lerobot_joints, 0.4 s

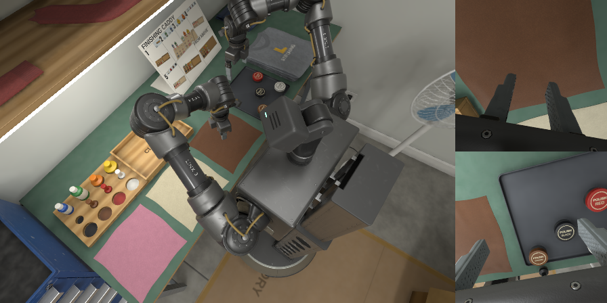R joints -47 144 63 107 -79 32 150, 505 -271 193, 0 0 -100, 10 -100 0, 110. L joints 120 -6 -102 111 -66 23 -89, 392 -22 97, 0 0 -100, -89 46 0, 38. Torso joints 589. Base. Camera 13 352 958, 31 -33 -89, -77 -63 -4
{"right_j1.pos": -47.4, "right_j2.pos": 144.0, "right_j3.pos": 62.5, "right_j4.pos": 106.7, "right_j5.pos": -79.1, "right_j6.pos": 31.8, "right_j7.pos": 150.2, "right_grip.pos": 100, "left_j1.pos": 120.4, "left_j2.pos": -6.2, "left_j3.pos": -102.3, "left_j4.pos": 110.6, "left_j5.pos": -65.7, "left_j6.pos": 22.8, "left_j7.pos": -89.4, "left_grip.pos": 34, "t1.pos": 589.1, "forward.pos": 0.0, "left.pos": 0.0, "turn_left.pos": 0.0}

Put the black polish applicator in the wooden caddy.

{"right_j1.pos": -47.4, "right_j2.pos": 143.6, "right_j3.pos": 62.4, "right_j4.pos": 106.9, "right_j5.pos": -79.1, "right_j6.pos": 31.7, "right_j7.pos": 150.0, "right_grip.pos": 100, "left_j1.pos": 120.4, "left_j2.pos": -6.5, "left_j3.pos": -102.3, "left_j4.pos": 110.4, "left_j5.pos": -65.8, "left_j6.pos": 22.9, "left_j7.pos": -89.3, "left_grip.pos": 34, "t1.pos": 589.1, "forward.pos": -0.5, "left.pos": 0.0, "turn_left.pos": -1.9}
